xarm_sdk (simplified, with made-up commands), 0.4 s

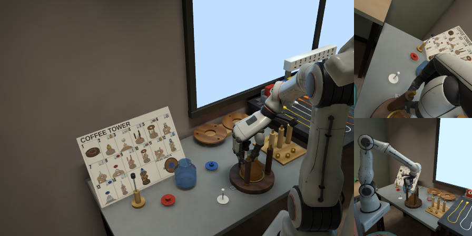R 375 -192 154, 0 1 -100, 64 77 1, 5, tips 17 46 177, 24 83 178, 10 63 99, -14 59 88, -31 58 79. Base. Camera -84 663 935, 59 -62 -52, -75 -66 -7
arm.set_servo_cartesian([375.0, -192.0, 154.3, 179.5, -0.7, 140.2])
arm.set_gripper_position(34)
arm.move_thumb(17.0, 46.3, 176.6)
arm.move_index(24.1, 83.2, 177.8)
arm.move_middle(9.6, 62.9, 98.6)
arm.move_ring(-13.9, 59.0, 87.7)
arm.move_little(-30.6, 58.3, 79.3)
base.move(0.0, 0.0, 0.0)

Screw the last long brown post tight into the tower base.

arm.set_servo_cartesian([373.7, -191.0, 154.3, 179.4, -0.8, 140.1])
arm.set_gripper_position(89)
arm.move_thumb(22.0, 40.0, 176.4)
arm.move_index(21.9, 89.4, 177.6)
arm.move_middle(9.6, 62.8, 98.2)
arm.move_ring(-14.0, 58.9, 87.4)
arm.move_little(-30.5, 58.3, 78.9)
